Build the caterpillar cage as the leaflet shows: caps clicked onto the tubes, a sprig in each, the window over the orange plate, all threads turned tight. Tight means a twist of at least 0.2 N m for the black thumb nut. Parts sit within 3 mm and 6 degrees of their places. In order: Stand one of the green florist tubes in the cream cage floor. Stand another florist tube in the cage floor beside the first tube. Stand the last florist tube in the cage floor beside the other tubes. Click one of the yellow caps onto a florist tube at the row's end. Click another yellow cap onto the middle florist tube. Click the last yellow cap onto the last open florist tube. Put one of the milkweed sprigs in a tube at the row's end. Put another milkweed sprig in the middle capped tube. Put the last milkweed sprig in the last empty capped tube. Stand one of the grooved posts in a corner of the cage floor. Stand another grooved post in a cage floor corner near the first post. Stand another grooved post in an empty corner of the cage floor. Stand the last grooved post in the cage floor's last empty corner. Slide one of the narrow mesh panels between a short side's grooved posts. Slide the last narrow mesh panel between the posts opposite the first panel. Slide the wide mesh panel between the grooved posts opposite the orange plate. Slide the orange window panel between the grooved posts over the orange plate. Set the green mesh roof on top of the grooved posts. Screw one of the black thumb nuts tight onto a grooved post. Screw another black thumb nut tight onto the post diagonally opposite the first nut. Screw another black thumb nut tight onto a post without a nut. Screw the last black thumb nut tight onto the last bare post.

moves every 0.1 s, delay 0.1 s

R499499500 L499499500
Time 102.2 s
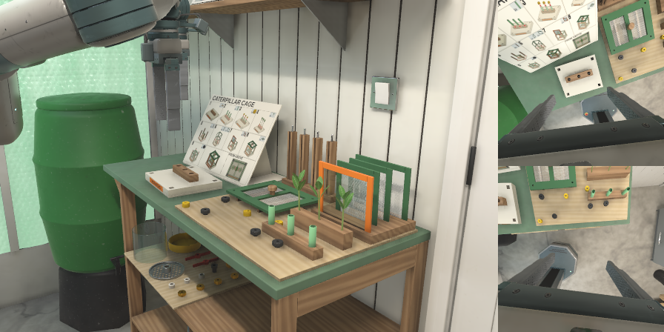C515 R456541485500600500537500407128e454485401 L443540603500600500537500407128e379483658

B500499504
B500496513
B500491526
B500487539
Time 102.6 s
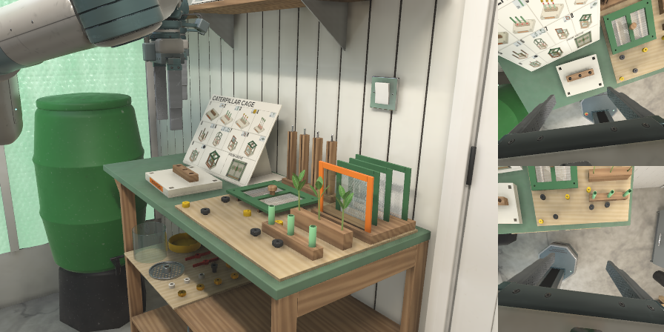C515 R457541488500600500540500408128e458485404 L441540606500600500540500408128e374483658

B500483552
B500480562
B500477570
B500475576
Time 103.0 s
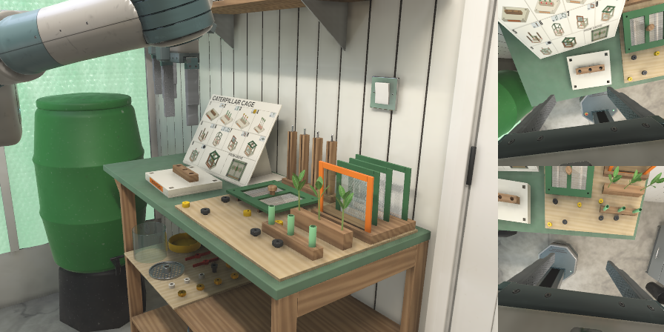C515 R462541503500600500555500416128e477485420 L426540616500600500555500416128e352483657

B500474580
B500473581
B501474579
B501475576
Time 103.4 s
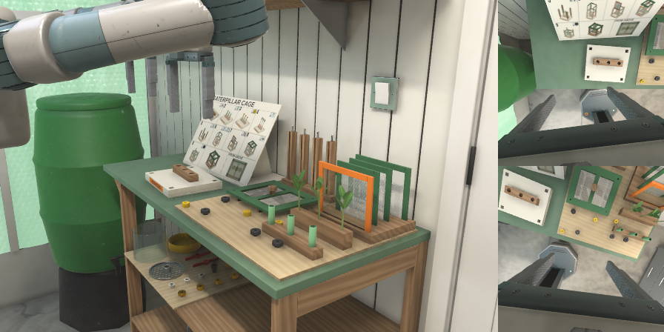C515 R464541523500600500572500431128e498485446 L403540626500600500572500431128e322483649

B500478570
B500480561
B500484550
L498499499 B500487538
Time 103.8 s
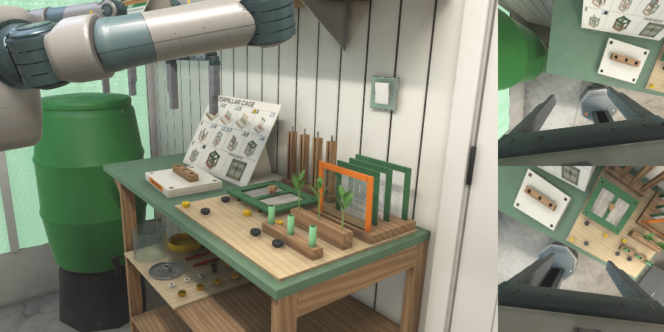C515 R463541540500600500583500445128e509485470 L384540630500600500583500445128e300483638

B499492526
hold
hold
hold
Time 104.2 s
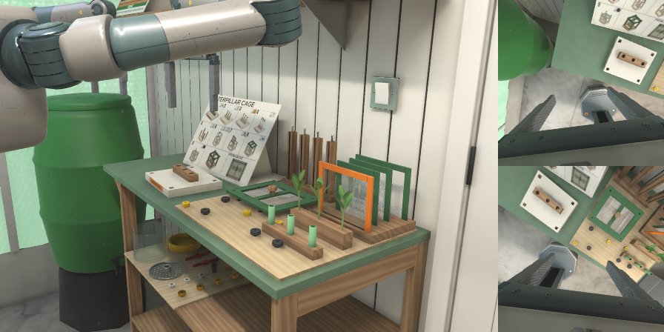C515 R462541544500600500586500449128e511485476 L379540630500600500586500449128e295483634

hold
hold
hold
R505502494500501500460 L495499498
R512506489500503500460 L489498498
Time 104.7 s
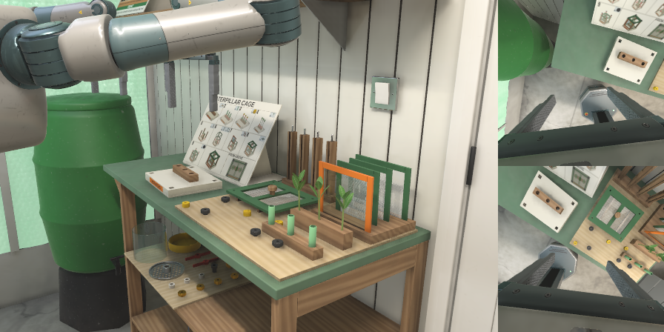C515 R462541544500600500586500449128e511486476 L379540631500600500586500449128e295483635

R522517480500506500460 L479497497
R531527473500508500460 L469495496
R538535467500510500460 L457494494
R543538464500511499500 L447493493
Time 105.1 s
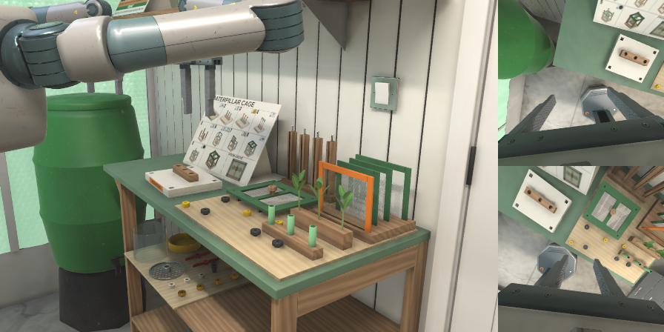C515 R469547538500600500582500443037e512492463 L373539630500600500586500449128e287484634

R544539463500511499500 L437492493
R544540462500511499500 L431492493e436503483
R544540463500511499500 L426491492
R545541463500511499500 L423491491
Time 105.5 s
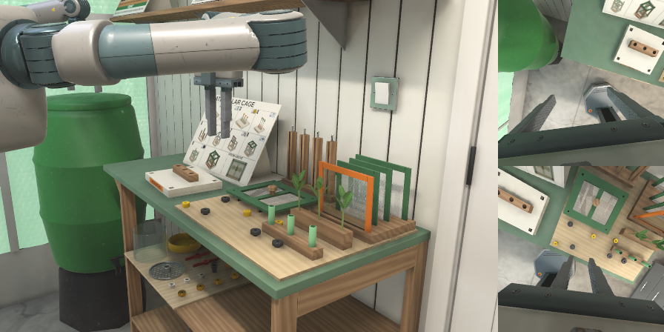C515 R484560526499600500575500434037e510500444 L353537628501600501586500449128e266485629

R545541463500511499500 L423491491
R545541462500512499500 L425492491
R545539462500512499500 L429492492
R544538463500511499500 L435493493
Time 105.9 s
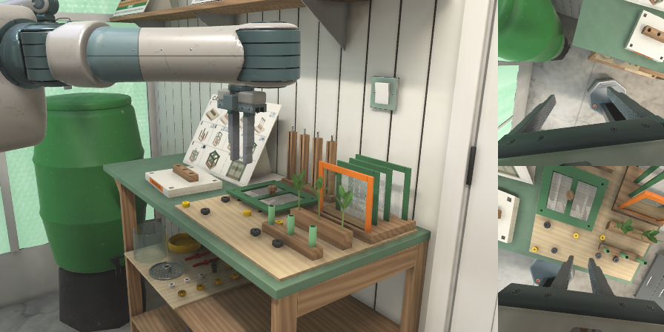C515 R498573515500600500566500425037e505504428 L329534625501600501586500449128e244489618

R539534468500509499500 L444493494
R532532473500507499500 L453494495
R523528481500505499500 L465496496
R514525488500504499500 L476497497
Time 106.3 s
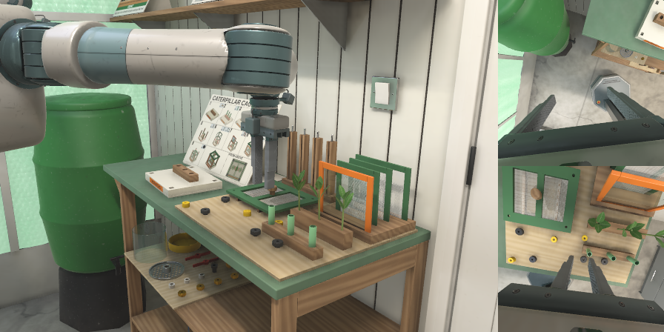C515 R511585505500600500558500418037e502505421 L311532623501600500586500449128e231493608

R507516494 L486498498
hold
R501502499
hold
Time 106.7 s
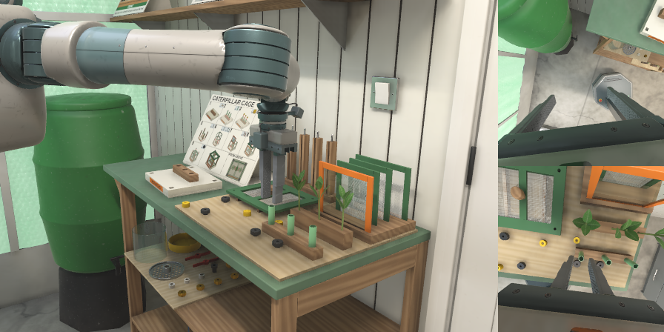C515 R513590503500600500556500417037e502506420 L307532623500600500586500449128e229493606

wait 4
R498498499 L499499498
L498499498
hold
hold
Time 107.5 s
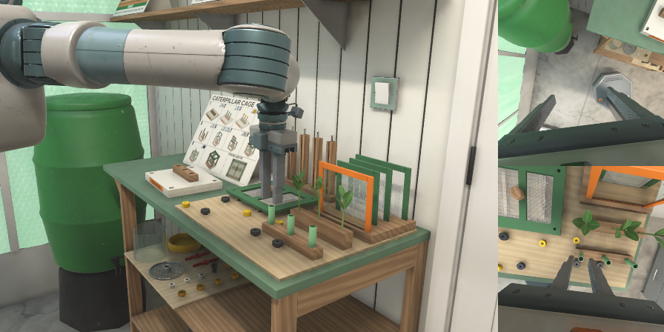C515 R513590502500600500556499417037e502505420 L306531623500600500586500449128e228493606

hold
hold
R500507500
R500515500
R500521500
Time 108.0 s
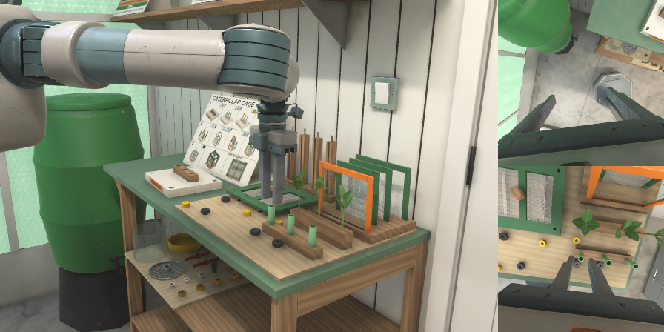C515 R513592502500600500556499417037e502506420 L306531622500600500586500449128e228493606

R500521500
R500515500
R500508499501500500500
hold
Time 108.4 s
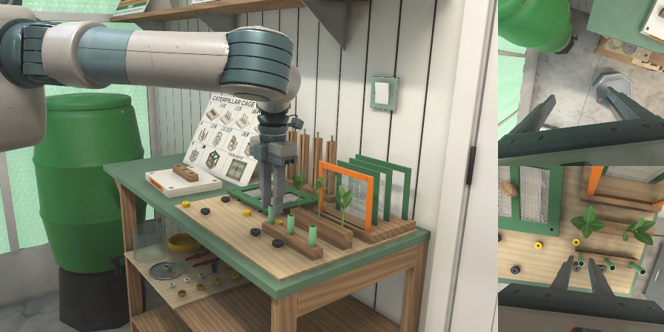C515 R514598503500600500556500417037e503507422 L306531623500600500586500449128e228493606

R499499499501500500463
hold
R499499500
hold
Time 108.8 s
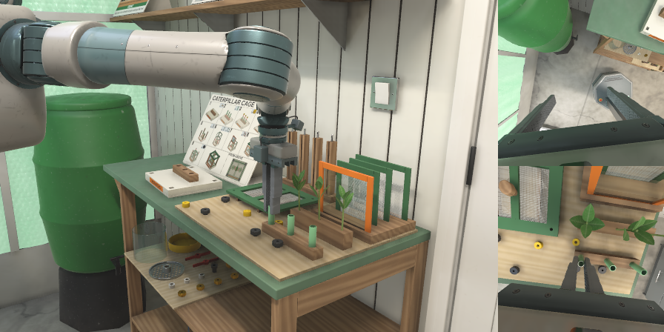C515 R514598503500600500556500417015e502506421 L306531622500600500586500449128e228493606

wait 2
R499487499
R499475500
R498464502
R495463505
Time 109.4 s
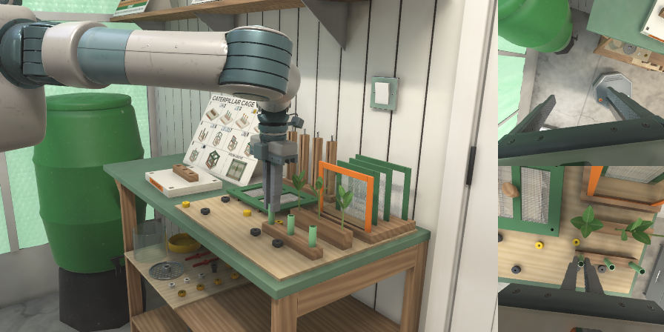C515 R514594503500600501556500417015e502506420 L306531623500600500586500449128e228493606

R488468515
R481476527
R471486541e518499541 Le501500500
R464493552
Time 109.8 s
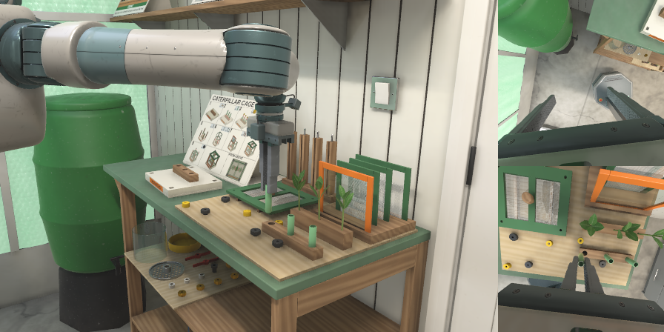C515 R510584508500600501556500417015e504505426 L306531622500600500586500449128e228493606

R460496559
R458497562
R458497563
R458496563e514497576
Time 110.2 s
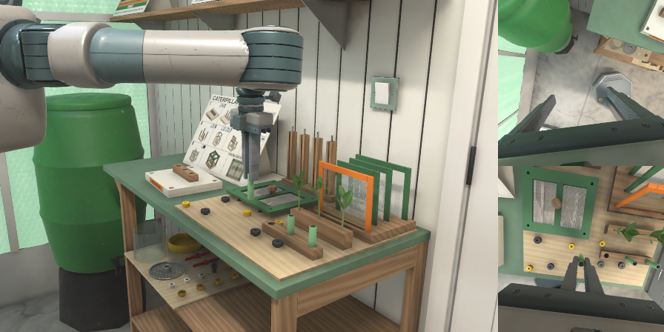C515 R498583527500600500556500417015e511505447 L306532623500600500586500449128e228493606

R458496563
R458495563
R458496563
R459496564
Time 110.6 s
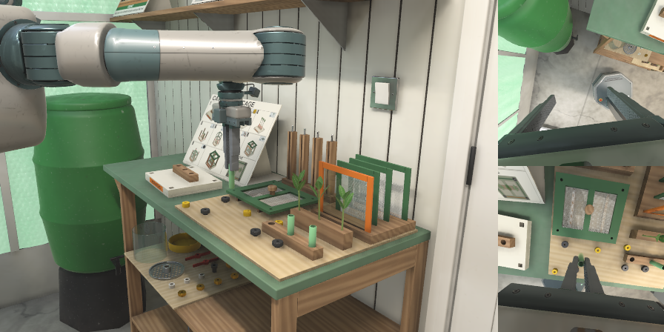C515 R484582548500600500556500417015e513504472 L306532623500600500586500449128e228493606

R459497564e491499579
R459498564e486499578
R459499563e482499576
R459500563e477501574
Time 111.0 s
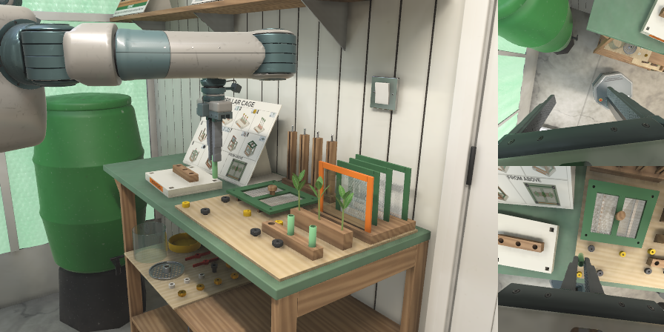C515 R471581569500600500556500417015e509504497 L306532623500600500586500449128e228493606

R459500563
R459499563
R459498563
R459497562
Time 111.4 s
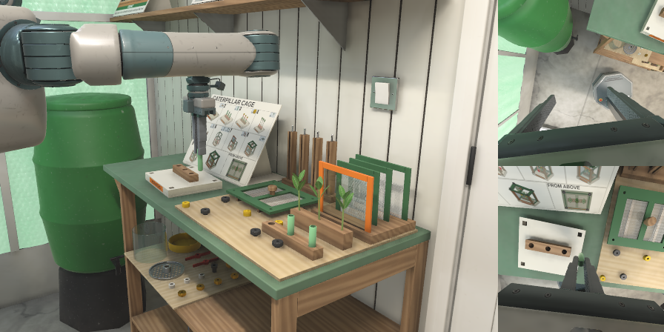C515 R458581589500600499556500417015e500504520 L306532623500600500586500449128e228493606

R460497560
R462497556
R468499548
R474502538
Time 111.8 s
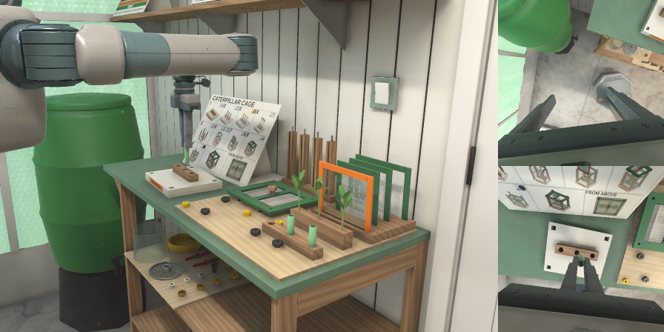C515 R445581609500600499556499417015e487505538 L306532623500600500586500449128e228493606

R482508527
R488513517
R494511509
hold
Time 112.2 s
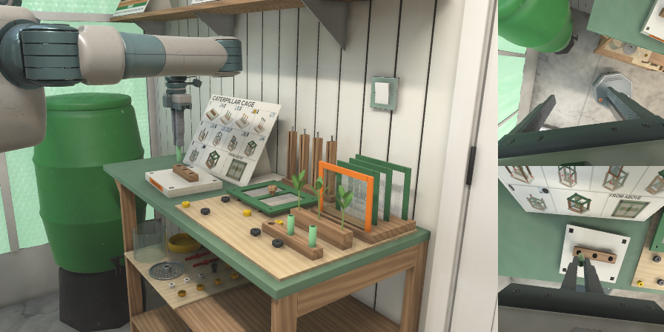C515 R439584618500600500556500417015e481508545 L306532623500600500586500449128e228493606

R499502500
hold
hold
hold
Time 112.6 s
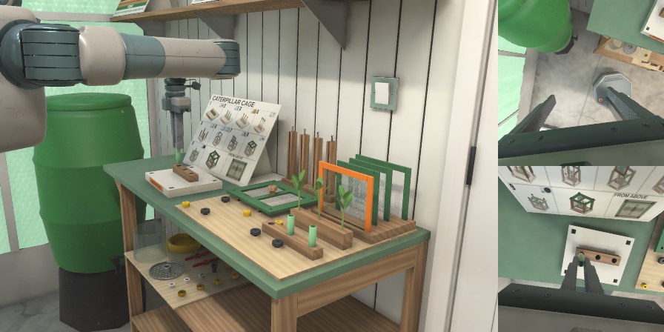C515 R438585619500600500556500417015e481508545 L306532623500600500586500449128e228493606

hold
hold
R501499498
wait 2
R501500498
R502502497
R502505497
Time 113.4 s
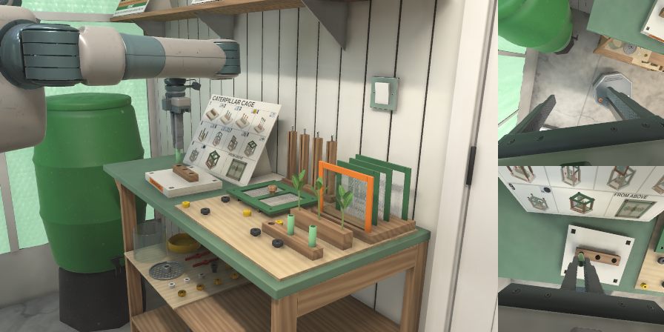C515 R438585619500600500556500417015e481508545 L306532623500600500586500449128e228493606

R501506497
R500507498
R500507499
R500507499
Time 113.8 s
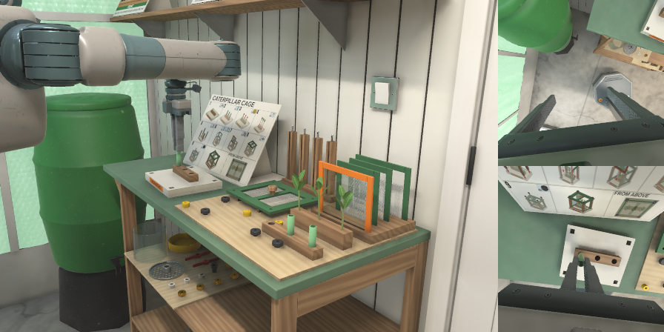C515 R438587619500600500556500417015e481510545 L306532623500600500586500449128e228493606

R501507498
R501507498
R501507498
R501507498
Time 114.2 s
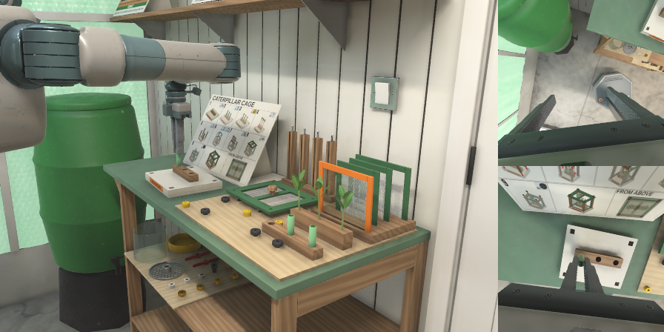C515 R439590619500600501556501417015e481511545 L306532623500600500586500449128e228493606

R501507498
R500507498
R500506498
hold
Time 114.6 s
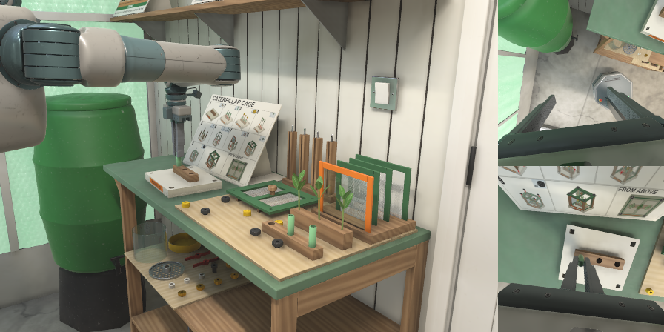C515 R438593619500600501556501417015e481513545 L306532623500600500586500449128e228493606

hold
hold
hold
R501499498500500500521
hold
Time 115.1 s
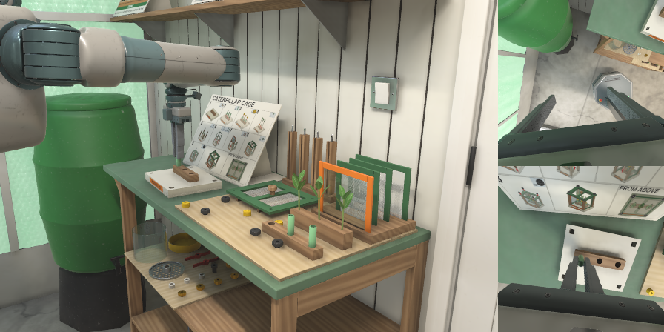C515 R438593619500600501556501417015e481513545 L306532623500600500586500449128e228493606

hold
hold
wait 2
R500499499
R500498499
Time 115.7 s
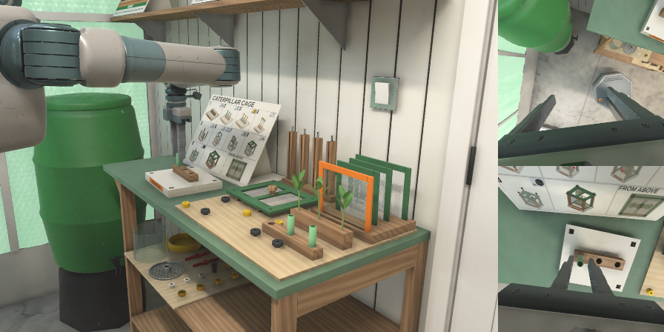C515 R439593619500600500556500417036e481513545 L306532623500600500586500449128e228493606

R500490499
R501480497e501486500
R504473492
R509473484
R517479471
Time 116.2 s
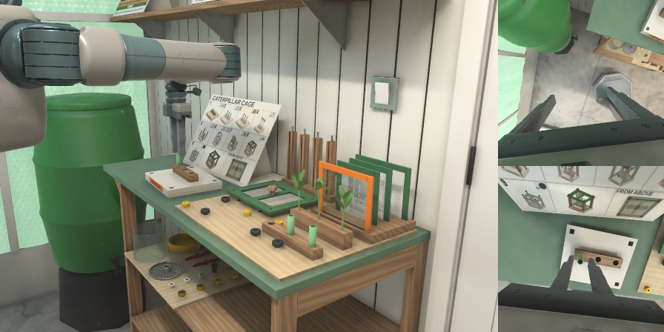C515 R439587618500600501556500417036e482508543 L306532623500600500586500449128e228493606

R526486458
R533494447
R537499440
R539502436
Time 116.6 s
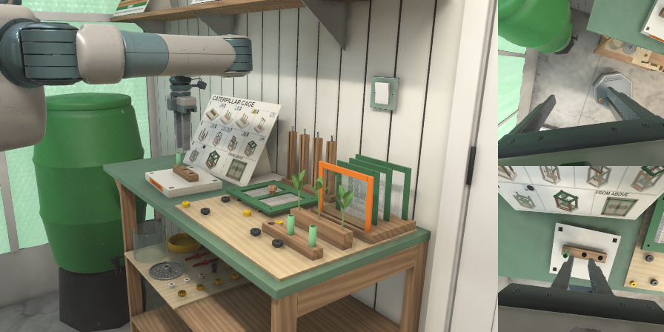C515 R447583605500600501556501417036e494506530 L306532623500600500586500449128e228493606

R540502435
R540502434
R540501435
R540501434e525497433
